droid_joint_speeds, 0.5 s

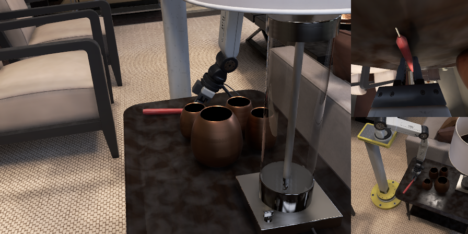R joints -22 107 83 109 -30 -164, 337 -3 541, -11 -55 -83, 98 -19 0, 14. Camera 1315 -165 1069, -87 9 -49, 14 99 -8

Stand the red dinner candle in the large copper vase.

[-0.01, -0.23, 0.28, -0.05, 0.00, 0.08, 1.00]
